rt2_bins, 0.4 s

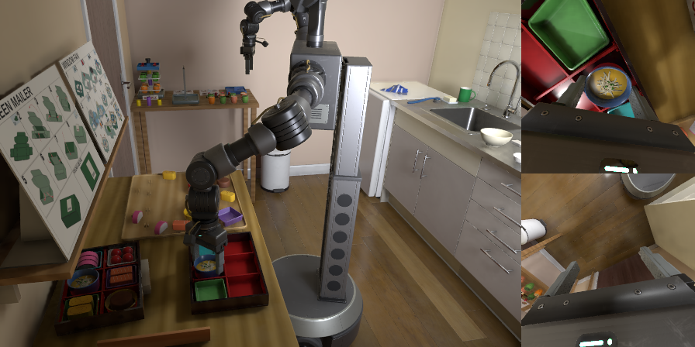R 364 -483 348, 0 0 -100, 0 100 0, 110. L 314 697 43, 0 0 -100, 88 -47 0, 75. Base. Camera 79 1567 753, 9 -90 -43, -99 -11 2

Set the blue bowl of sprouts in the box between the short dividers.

0 128 128 128 128 128 128 0 128 128 127 128 128 129 46 128 128 128
